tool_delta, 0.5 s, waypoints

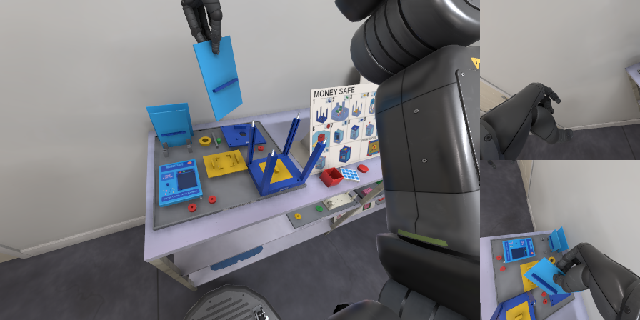R -55 87 411, 23 96 -13, -85 27 45, 0, tips 16 40 124, 21 54 125, 4 53 125, -13 52 121, -27 52 109. L -471 198 200, -16 97 20, 62 26 -74, 40, tips 15 -9 125, 15 -85 125, 6 -44 74, -10 -40 66, -21 -39 59. Base. Head -20 38. Camera 471, 4 72 69, 100 -5 0

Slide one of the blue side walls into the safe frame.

R503379523482490415500t500514494i499490496m500497498r500498500l500500500 L500500500500500500499t500500500i500501500m500500500r500500500l500500500 B500500500
